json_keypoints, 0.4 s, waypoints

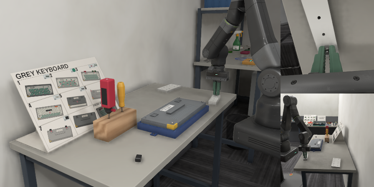R 422 -116 36, 0 0 -100, 96 27 0, 7. Base. Camera -374 1085 448, 74 -61 -28, -64 -77 -2
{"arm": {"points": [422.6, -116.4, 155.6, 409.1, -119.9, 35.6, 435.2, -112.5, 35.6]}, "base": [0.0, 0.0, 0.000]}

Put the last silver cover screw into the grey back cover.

{"arm": {"points": [421.6, -105.0, 180.1, 409.7, -108.1, 60.2, 433.2, -101.4, 60.1]}, "base": [-0.1, 0.1, 0.000]}
